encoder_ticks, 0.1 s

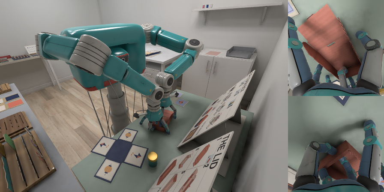R joints 96 12 -116 84 100 -47 -24, 395 -5 7, 0 0 -100, -35 94 0, 2, tips 0 -7 109, 79 0 120, 0 8 110, -78 0 120. L joints 71 34 -89 105 69 -71 -57, 376 86 26, 3 -4 -100, 83 56 0, 111, tips 0 63 123, 96 0 109, 0 -62 124, -95 0 109. Torso joints 460. Base. Camera 760 -350 508, -67 53 -52, 65 76 -5
3141,2179,725,3004,3183,1514,1771,2,0,-7,109,79,0,120,0,8,110,-78,0,120,2859,2437,1041,3247,2836,1239,1400,111,0,63,123,96,0,109,0,-62,124,-95,0,109,460,0,0,2048

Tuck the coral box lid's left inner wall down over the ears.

3137,2178,725,3000,3184,1514,1767,0,0,0,104,76,0,122,0,-8,96,-76,0,121,2868,2423,1037,3226,2864,1216,1389,111,0,63,123,96,0,108,0,-62,124,-94,0,110,460,0,0,2048
